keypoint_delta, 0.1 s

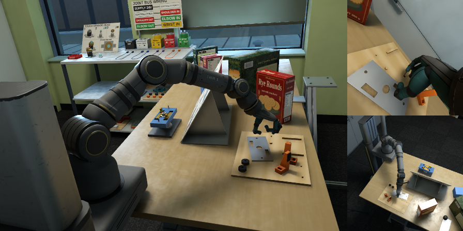R 294 517 899, 0 100 0, 99 0 -14, 22, tips 14 15 91, 14 63 91, 5 36 62. Base. Camera 586, -4 41 91, 100 9 0

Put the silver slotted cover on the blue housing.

R499526500501501501501501501t500500501i500500500m500500500 B500500500
